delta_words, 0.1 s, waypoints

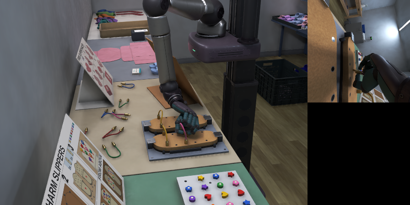R 92 642 1084, -24 68 -69, 81 -25 -53, 6, tips 18 31 107, 18 62 108, 6 44 75, -10 40 66, -21 39 59. Base. Camera 689, -2 42 91, 100 4 0

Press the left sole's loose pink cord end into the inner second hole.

R right 0 tipright 1 close 3t500501500i500495500m499501500r500500499l500500500 B500500500
